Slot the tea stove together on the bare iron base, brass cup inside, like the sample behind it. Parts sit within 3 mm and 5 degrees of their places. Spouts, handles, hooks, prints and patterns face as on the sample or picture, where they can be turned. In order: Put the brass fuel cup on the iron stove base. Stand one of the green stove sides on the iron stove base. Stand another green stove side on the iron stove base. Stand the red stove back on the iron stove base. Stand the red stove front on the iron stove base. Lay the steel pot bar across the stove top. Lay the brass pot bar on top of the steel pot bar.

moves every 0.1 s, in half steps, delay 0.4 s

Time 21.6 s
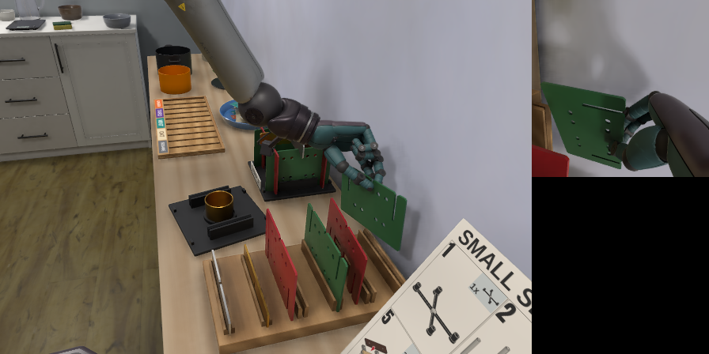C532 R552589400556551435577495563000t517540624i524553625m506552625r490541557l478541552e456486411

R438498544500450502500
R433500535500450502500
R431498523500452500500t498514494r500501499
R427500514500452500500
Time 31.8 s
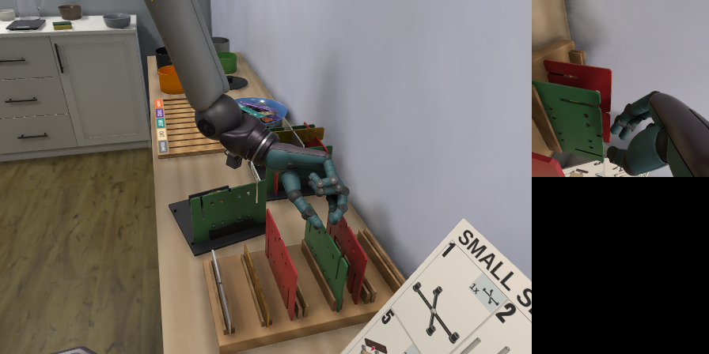C532 R530593376535557426592494539015t515532625i523562626m506562625r490540566l478539559e457479405

R498520500
R498534500
R498538498
R498538498
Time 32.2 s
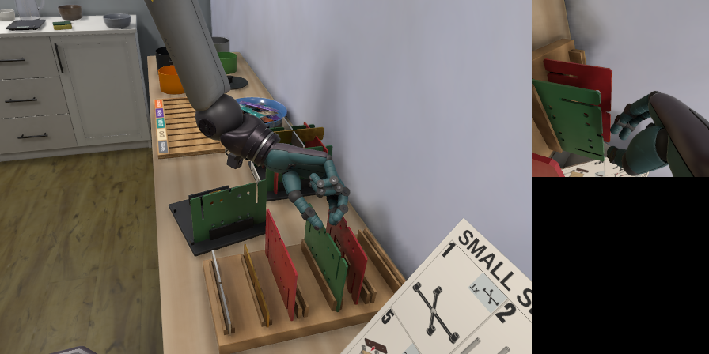C532 R530593376535557426592494539015t515532625i523562626m506562625r490540566l478539559e457480405

R498532498t500506500i500495500m500495500
R502520500
R502510500t500506500i500494500m500495500
R502502500t500506500i500494500m500495500
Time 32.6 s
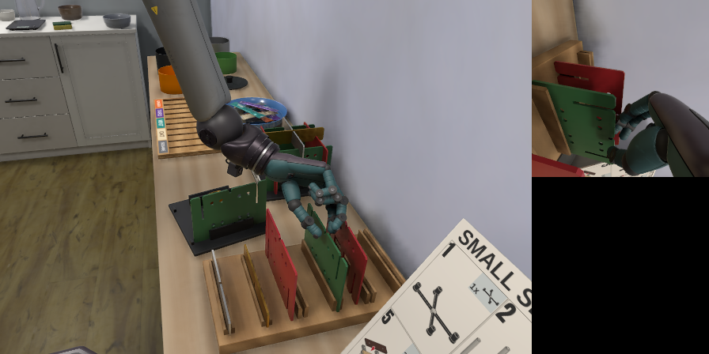C532 R530598376535557426592494539015t515532625i523562626m506562625r490540566l478539559e458484405

Rt500506500i500494500m500495500
Rt500503500m500495500
Rt501507497i499496498m500498498
Rt502514495i499494497m500496497r500500498l501500498
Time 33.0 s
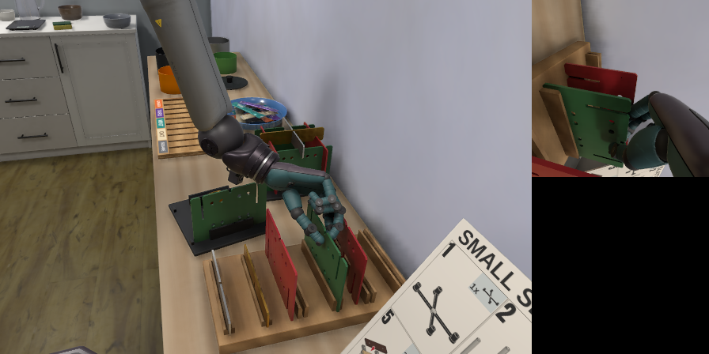C532 R531602376535557426592494539004t515538625i523556626m506556625r490540566l478539559e459488406

Rt502521492i498492496m499494496r500500497
Ri498491496m499493496r500500497l501501497
Ri497490496m499492496r500500497
R498490498r500500497l500500498
